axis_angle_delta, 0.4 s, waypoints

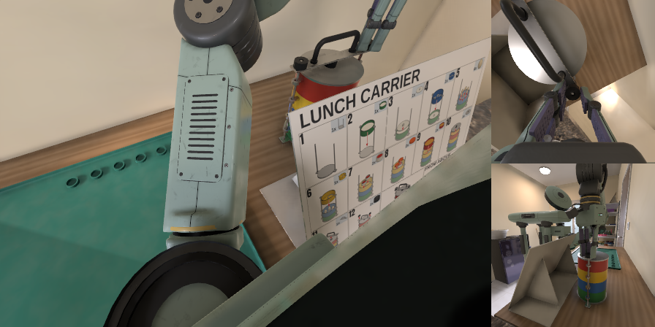R 464 -499 233, 0 0 -100, 79 -61 0, 24. Base. Head -33 55. Camera 217 -39 436, 48 -31 -82, -54 -84 0

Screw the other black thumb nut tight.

position: 0.0 0.0 0.0; rotation: -0.01 0.01 -1.00 1.3; gripper: 3.5
base: 0.0 0.0 0.0
